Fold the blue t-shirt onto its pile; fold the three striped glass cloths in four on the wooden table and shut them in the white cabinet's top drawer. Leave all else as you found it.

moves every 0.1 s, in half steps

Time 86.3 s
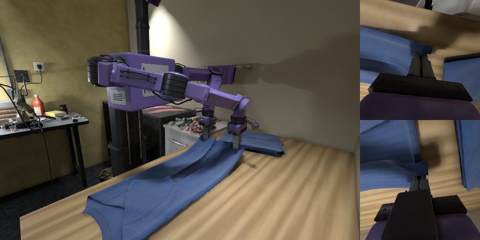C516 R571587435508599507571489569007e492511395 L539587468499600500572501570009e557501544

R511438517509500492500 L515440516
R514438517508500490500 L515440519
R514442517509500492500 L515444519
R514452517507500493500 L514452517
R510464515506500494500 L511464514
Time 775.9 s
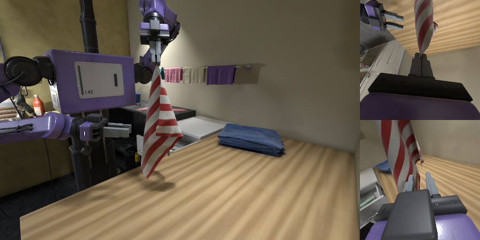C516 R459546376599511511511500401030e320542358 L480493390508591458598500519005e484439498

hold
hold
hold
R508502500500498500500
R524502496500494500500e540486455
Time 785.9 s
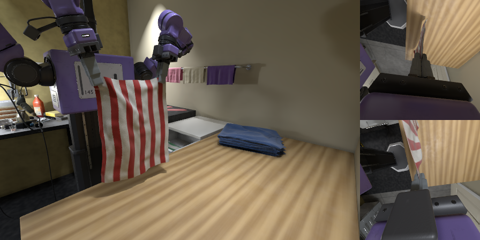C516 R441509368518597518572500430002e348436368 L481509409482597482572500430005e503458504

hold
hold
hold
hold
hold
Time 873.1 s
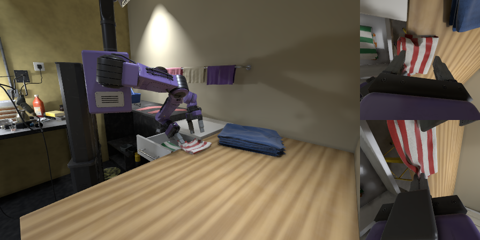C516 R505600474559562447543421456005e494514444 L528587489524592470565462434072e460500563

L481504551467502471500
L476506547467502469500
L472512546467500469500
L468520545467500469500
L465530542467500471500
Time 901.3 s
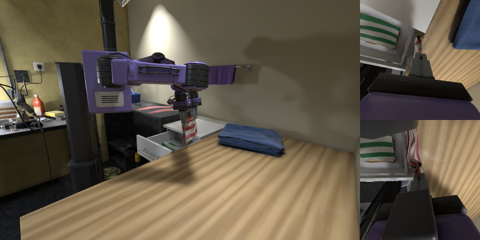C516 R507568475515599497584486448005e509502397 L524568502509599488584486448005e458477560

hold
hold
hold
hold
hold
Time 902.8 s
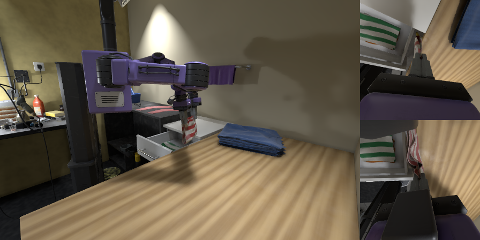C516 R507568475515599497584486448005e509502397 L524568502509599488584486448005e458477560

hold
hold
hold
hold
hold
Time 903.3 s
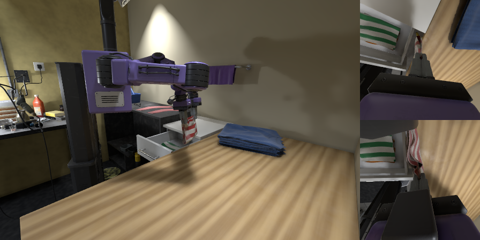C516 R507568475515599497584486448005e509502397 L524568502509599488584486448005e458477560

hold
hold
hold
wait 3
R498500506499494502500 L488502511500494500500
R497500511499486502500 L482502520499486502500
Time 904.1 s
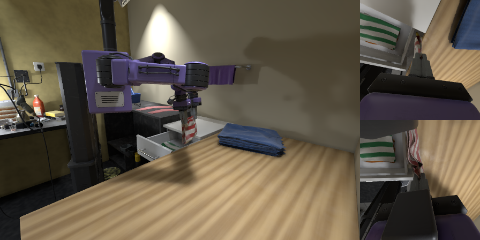C516 R507568475515599498584486448005e509502397 L524568502509599488585486449005e458477560

R496502520499476502500 L471500533501476502500
R496502526501468502500e497524489 L463500541501468504500
R497502530501464504500e497528489 L457502548503464505500e491486503
R497500532501462504500e497530489 L456502549501462504500
R497500537501462504500 L456502549503462505500
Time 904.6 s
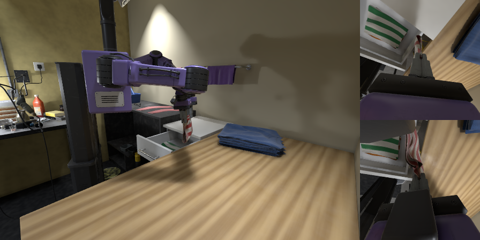C516 R507568480512599501594489468005e509505400 L517568509510599490594488468005e452473564

R497500539501462502500 L456502549501462504500
R496500541501462502500 L455502547503462505500
R494502540501462502500 L453502546501462504500
R496500543501462502500 L453502546503460505500
R496502543501460504500e497524503 L453502546501460504500
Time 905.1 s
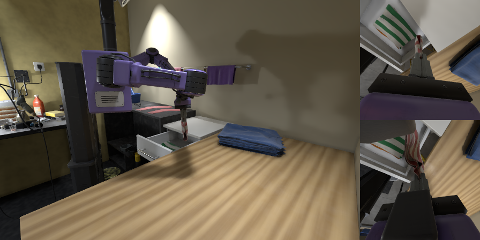C516 R507568487509600504600491495005e509508405 L508568519509599493599491495005e445467568

R495500546501460502500e496528507 L453502546501462504500
R495502546501462502500 L453502546501462504500
R493502552501462502500 L452504548501462504500
R492506556499462502500 L450506550501460502500e482486503
R490508562500462500500 L448508549499462502500e480488504
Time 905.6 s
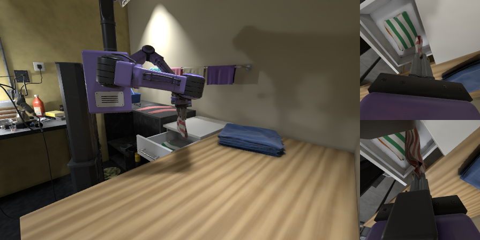C516 R507569496505600506598494521005e507511413 L500569527508600496598493521005e437463572

R491510566500462500500 L448510549500462500500e480488504
R490512568500462500500 L448514549499462502500
R491514566500462500500 L448516549501460502500
R491516564502462501500e483524537 L451518546501460502500
R492518562502462501500e481526536 L454520543501460502500
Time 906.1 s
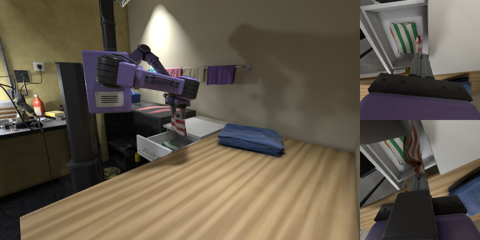C516 R505571511502600507586495550005e504514426 L488571537508600498586494550005e428462576

R493522558502462501500e480528534 L459522540500462500500
R492528556500464500500e479524529 L462528537500464500500
R493548550501470498500e477530527 L469548535500470500500
R493568546503478497500e477538520 L476566532502478499500
R496574534503486497500 L483572528502486499500
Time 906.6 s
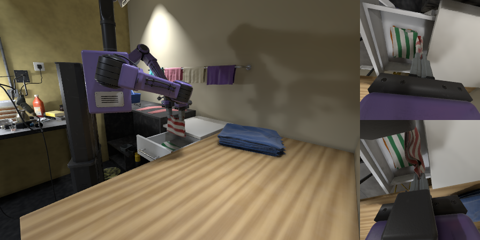C516 R504578522500600507572495570005e497520437 L482579544508600500572495569005e427462577

R499564525503492497500 L490562520502492499500
R500540513 L494538513
L496518507501498498500
R498506501
L495500503
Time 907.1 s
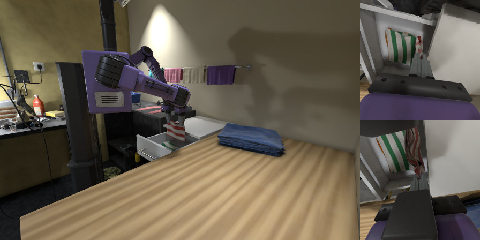C516 R504587525501600509569493572005e494523439 L481587547508600501569493572005e432465576

hold
hold
hold
hold
hold
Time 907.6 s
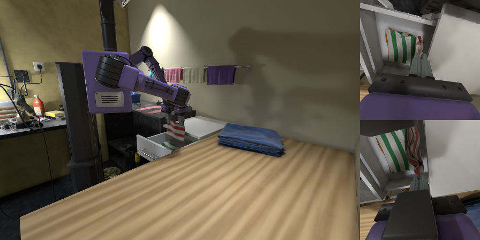C516 R504587525501600509569493572005e494523439 L481587547508600501569493572005e432465576

hold
hold
hold
hold
hold
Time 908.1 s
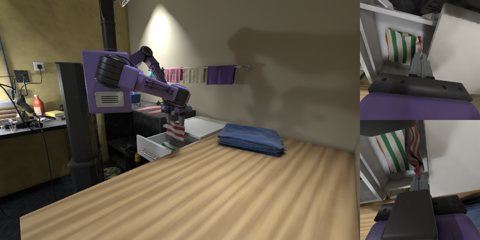C516 R504587525501600509569493572005e494523439 L481587547509600501569493572005e432465576

hold
hold
hold
hold
hold
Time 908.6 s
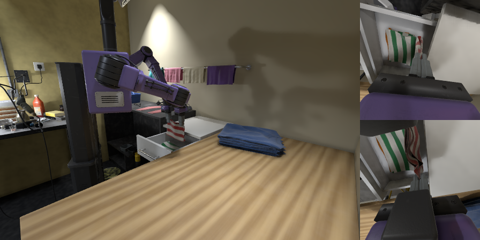C516 R504587525501600509569493572005e494523439 L481587547509600501569493572005e432465576

hold
hold
hold
hold
hold
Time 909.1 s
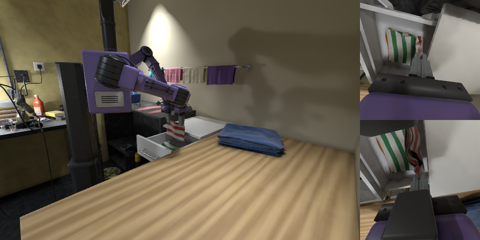C516 R504587525501600509569493572005e494523439 L481587547509600501569493572005e432465576

hold
hold
hold
hold
hold
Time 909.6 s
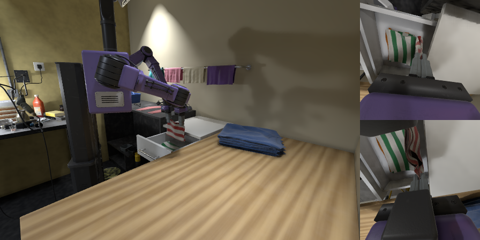C516 R504587525501600509569493572005e494523439 L481587547509600501569493572005e432465576

hold
hold
hold
hold
hold
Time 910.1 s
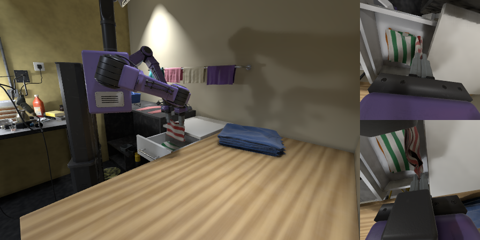C516 R504587525501600509569493572005e494523439 L481587547509600501569493572005e432465576

hold
hold
hold
hold
hold
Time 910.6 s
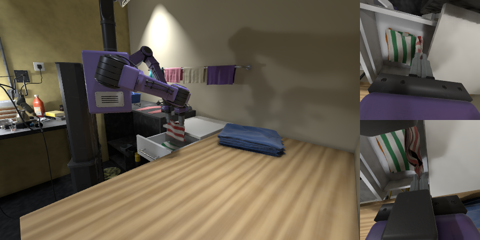C516 R504587525501600509569493572005e494523439 L481587547509600501569493572005e432465576

hold
hold
hold
hold
hold
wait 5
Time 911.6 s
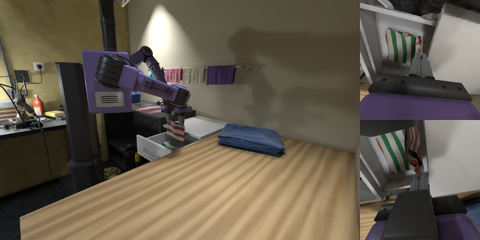C516 R504587525501600509569493572005e494523439 L481587547509600501569493572005e432465576

hold
hold
hold
hold
hold
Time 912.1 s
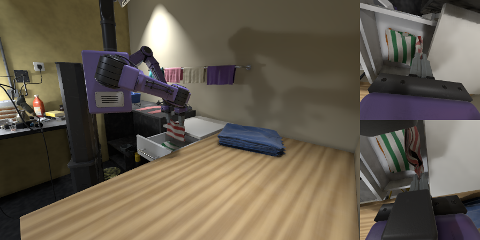C516 R504587525501600509569493572005e494523439 L481587547509600501569493572005e432465576

hold
hold
hold
hold
hold
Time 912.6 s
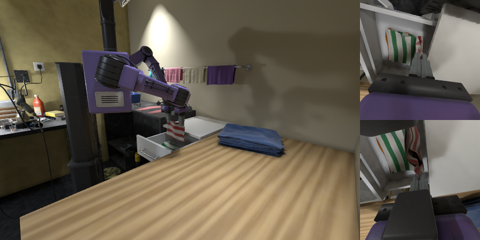C516 R504587525501600509569493572005e494523439 L481587547509600501569493572005e432465576

hold
hold
hold
hold
hold
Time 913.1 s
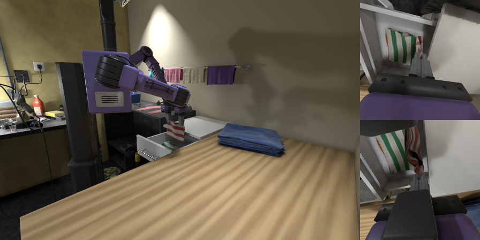C516 R504587525501600509569493572005e494523439 L481587547509600501569493572005e432465576

hold
hold
hold
hold
hold
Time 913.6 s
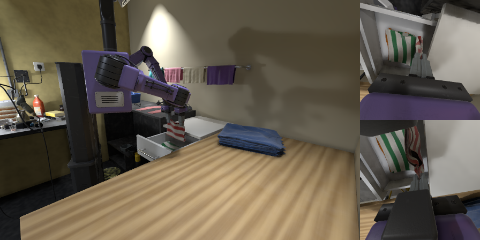C516 R504587525501600509569493572005e494523439 L481587547509600501569493572005e432465576

hold
hold
hold
R498512499 L496512501501500498500e526506489
R498526493501500498500 L494526498e538512484
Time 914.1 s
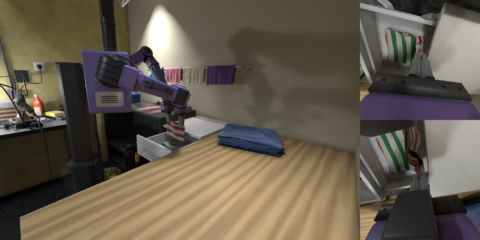C516 R504587525501600509569493572005e494523439 L481588547509600501569493572005e432465576

R496544486502502499500 L492544493503500497500e552522480
R494558479503502497500 L488558490503502497500
R490564478505504497500 L486564485506502495500
R486568477506502495500e507538454 L484566483504502495500
R479566479506502495500e504538453 L480566482504502493500
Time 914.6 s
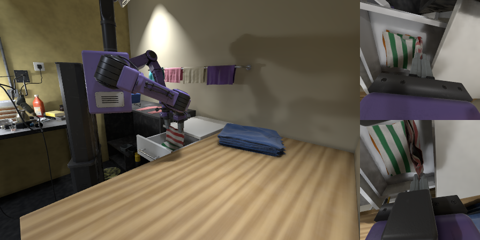C516 R502599520503599512570489571005e495529435 L479599544511599504570490571005e440472575

R475566478506502493500e504538453 L476564482504502493500
R471562477504504493500e504532451 L473562479506504493500
R471560472504504493500e507530450 L471560477506504493500
R465556469504504495500e506526452 L469556470506504493500
R463552464506502495500e506526445 L466552467504502493500
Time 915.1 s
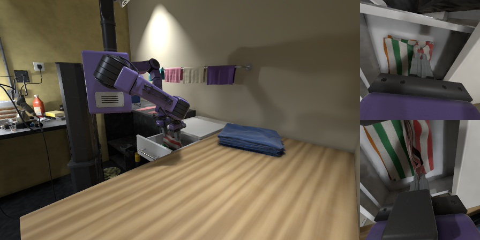C516 R496612514508598515571483568005e494536428 L473612538515599508571484568005e444486577

R459548463e506524445 L460546465504502495500
R458544460503502497500e506522445 L459544463502502494500
R458544458e505520447 L455542462
R458540460e503518449 L456540460
R463534464 L462532466
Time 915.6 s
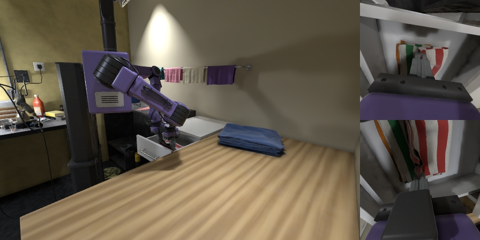C516 R488621506510598517571481567005e493541420 L465621530518598509571481567005e447499577

R471526472 L469526472500500500500
R480516484
hold
L496504501
hold
hold
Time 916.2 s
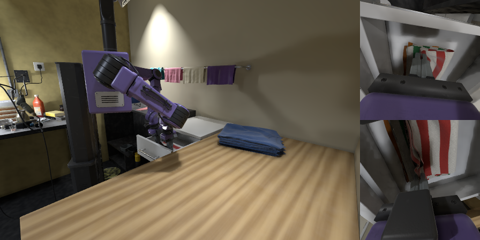C516 R485623503510598517571481567005e493542418 L462623527518598509571481567005e448504575

hold
hold
hold
hold
hold
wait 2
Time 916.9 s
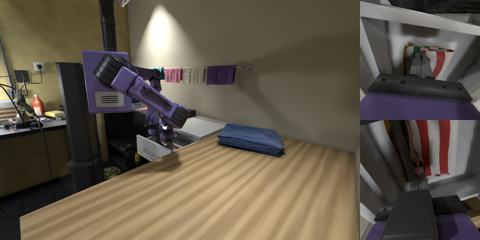C516 R485623503510598517571481567005e493542418 L462623527518598509571481567005e448504575

hold
hold
hold
hold
hold
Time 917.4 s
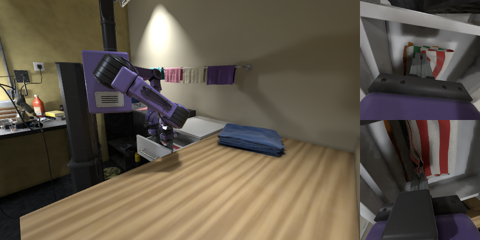C516 R485623503510598517571481567005e493542418 L462623527518598509571481567005e448504575

hold
hold
hold
hold
hold
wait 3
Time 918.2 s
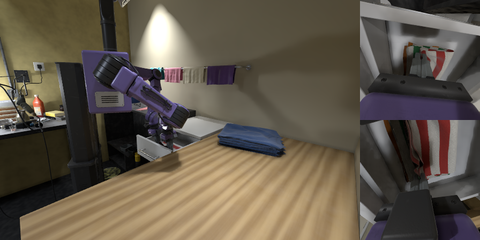C516 R485623503510598517571481567005e493542418 L462623527518598509571481567005e448504575

hold
hold
hold
hold
hold
